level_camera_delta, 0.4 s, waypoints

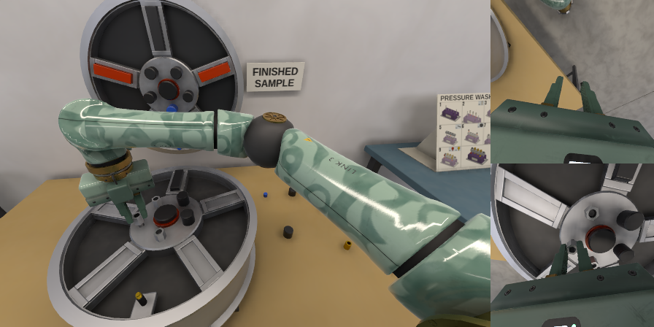R -244 330 284, 1 100 0, 87 0 50, 18. L -503 259 -78, 0 100 -1, -67 0 -74, 35. Base. Head -32 34. Camera 527, 0 56 83, 100 0 0

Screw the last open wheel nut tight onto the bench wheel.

R500508500500500500482 L500500500 B500500500
